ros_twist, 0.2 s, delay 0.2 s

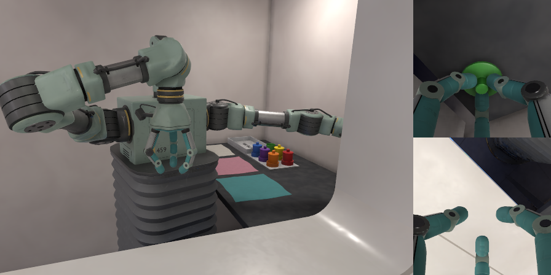R 382 -131 1169, 0 0 -100, 0 100 0, 40, tips 0 -28 146, 24 14 146, -24 14 146. L 471 697 906, 4 4 -100, -97 24 -3, 15, tips 0 15 147, 14 -8 147, -13 -8 147. Base. Camera 967 -401 1396, -82 51 -24, 53 85 1

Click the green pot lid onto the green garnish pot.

right_twist: {linear: {x: 0.000, y: 0.000, z: 0.000}, angular: {x: 0.00, y: 0.00, z: 0.00}}
right_gripper: {position: 0.039}
right_thumb: {thumb_x: 0.000, thumb_y: 0.000, thumb_z: 0.000}
right_index: {index_x: 0.000, index_y: 0.000, index_z: 0.000}
right_middle: {middle_x: 0.000, middle_y: 0.000, middle_z: 0.000}
left_twist: {linear: {x: 0.000, y: 0.000, z: 0.000}, angular: {x: 0.00, y: 0.00, z: 0.00}}
left_gripper: {position: 0.000}
left_thumb: {thumb_x: 0.000, thumb_y: -0.024, thumb_z: -0.019}
left_index: {index_x: -0.030, index_y: 0.018, index_z: -0.026}
left_middle: {middle_x: 0.038, middle_y: 0.022, middle_z: -0.028}
cmd_vel: {linear: {x: 0.000, y: 0.000}, angular: {z: 0.00}}
